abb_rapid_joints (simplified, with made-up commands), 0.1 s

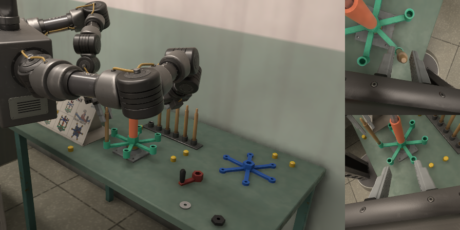R joints 116 74 -107 113 -58 40 -123, 443 -329 283, 3 70 -71, 100 -4 0, 43. L joints 104 -9 -100 124 -62 -17 -27, 338 -109 174, 16 -38 -91, -93 -38 -1, 29. Torso joints 715. Base. Camera -204 -1303 766, 53 75 -40, 83 -56 6
T_ROB_R: MoveAbsJ [115.6,74.0,-107.1,113.2,-57.7,40.1,-123.4], v10, fine, tool0;
T_ROB_R: g_MoveTo 43.2;
T_ROB_L: MoveAbsJ [104.4,-8.6,-99.7,124.0,-61.9,-16.5,-26.8], v10, fine, tool0;
T_ROB_L: g_MoveTo 28.6;
Set_torso [715.4];
Set_base [0.0,0.0,0.0];

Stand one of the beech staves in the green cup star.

T_ROB_R: g_MoveTo 31.9;
T_ROB_L: MoveAbsJ [104.4,-8.5,-99.7,123.9,-61.9,-16.4,-26.9], v10, fine, tool0;
Set_base [0.1,0.0,0.0];
